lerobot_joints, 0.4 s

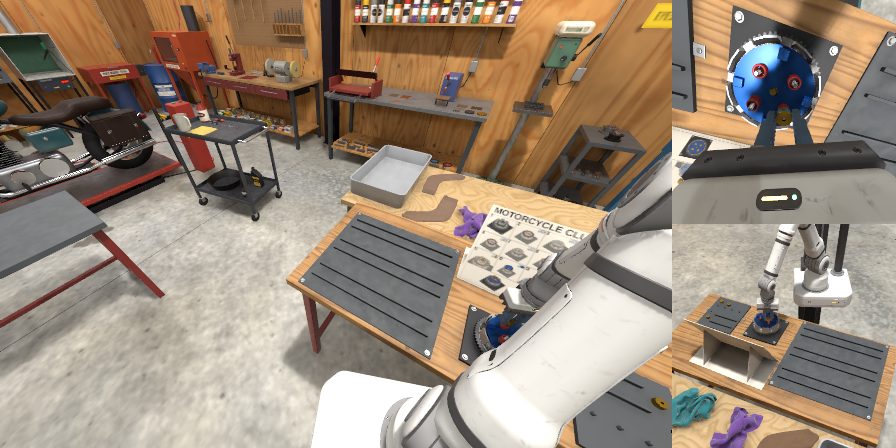R joints 41 22 126 -1 32 -39, 366 -272 956, -1 0 -100, 2 100 0, 22. Torso joints 546. Base. Camera 5 164 1584, 73 12 -68, 17 -99 0
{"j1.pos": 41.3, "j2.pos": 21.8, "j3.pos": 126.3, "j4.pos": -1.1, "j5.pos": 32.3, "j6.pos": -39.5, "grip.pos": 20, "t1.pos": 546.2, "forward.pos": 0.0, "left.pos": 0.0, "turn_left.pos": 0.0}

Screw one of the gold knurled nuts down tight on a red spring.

{"j1.pos": 41.3, "j2.pos": 21.9, "j3.pos": 126.2, "j4.pos": -0.6, "j5.pos": 32.2, "j6.pos": 15.9, "grip.pos": 0, "t1.pos": 546.2, "forward.pos": 0.1, "left.pos": 0.0, "turn_left.pos": 0.0}
